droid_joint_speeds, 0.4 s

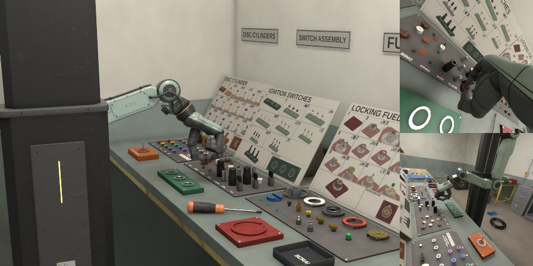R joints 92 -4 111 -10 -70 -4, 37 -469 898, -21 0 -98, -3 -100 0, 10, tips 23 36 129, 24 74 131, 8 54 76, -14 51 67. Torso joints 757. Base. Camera -1456 63 1347, 92 -31 -22, -32 -95 -1

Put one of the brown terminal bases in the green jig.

[-0.05, -0.31, 0.17, -0.42, -0.04, 0.70, 1.00, 0.000, 0.000, 0.000, 0.000, 0.000, 0.000, 0.000, 0.000, 0.000, 0.000, 0.000, 0.000, 0.000, 0.000, 0.000, 0.000]
